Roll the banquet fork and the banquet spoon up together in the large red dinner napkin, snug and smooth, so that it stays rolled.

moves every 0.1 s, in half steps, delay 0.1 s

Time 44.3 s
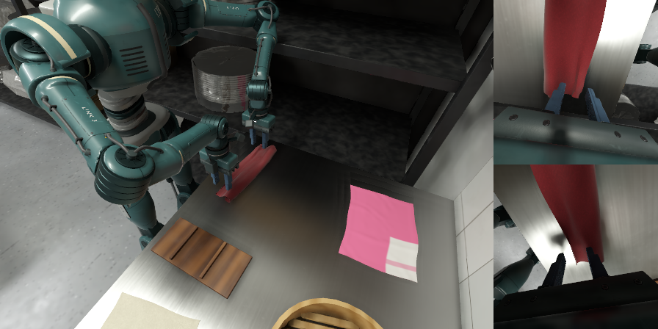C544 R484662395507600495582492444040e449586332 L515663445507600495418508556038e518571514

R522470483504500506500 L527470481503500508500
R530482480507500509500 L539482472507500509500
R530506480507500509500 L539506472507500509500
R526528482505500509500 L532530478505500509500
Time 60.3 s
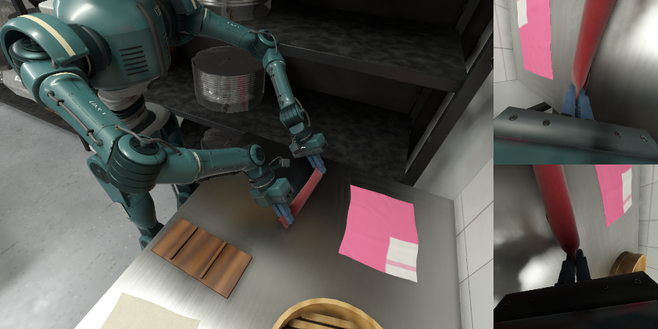C544 R533662362553577464564436457005e454584336 L566662410552577464436564544004e517590496

R477512515513500520500 L476512516514500519500e498504499
R480508512516500524500 L481508514518498524500e506488485
R484506509519500527500 L485508511519498527500e508484473
R487506506519500529500 L488506508520500530500e507486466
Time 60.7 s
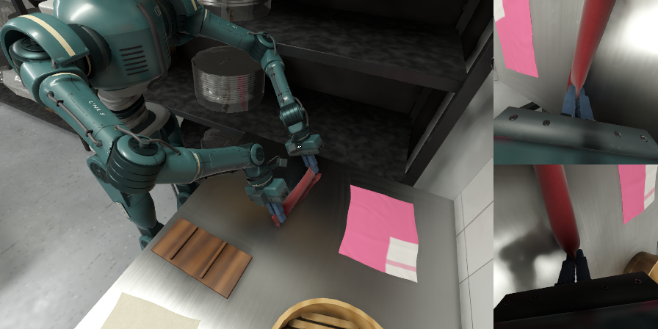C544 R528665365542586471571449452005e454584336 L561665413542586471429551549004e517591496

R491506505519500529500 L491504507520500530500e505488461
R491504505520502530500 L493502508519500529500e506486457
R491504505520502530500 L491504505519500529500e502492451
R491504505519500527500 L491502505519500529500
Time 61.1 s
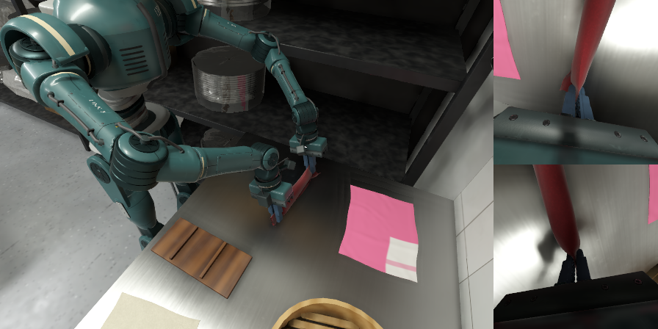C544 R526666367521597485580474445005e455583337 L559666415522596485420526554004e518588488

R491504505518500526500 L491502505519500527500
R492502503513500520500 L492502503513500520500
R495500502510500513500 L494502504510500513500
R497500503506500507500
